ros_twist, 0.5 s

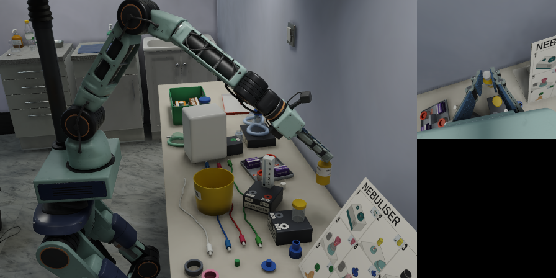R 706 -196 267, 73 0 -69, 0 -100 0, 22. Base. Camera 330 -1167 793, 6 90 -43, 100 -8 -2

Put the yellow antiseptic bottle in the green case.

twist: {linear: {x: 0.000, y: 0.000, z: 0.000}, angular: {x: 0.00, y: 0.00, z: 0.00}}
gripper: {position: 0.014}
cmd_vel: {linear: {x: -0.018, y: 0.130}, angular: {z: 0.000}}
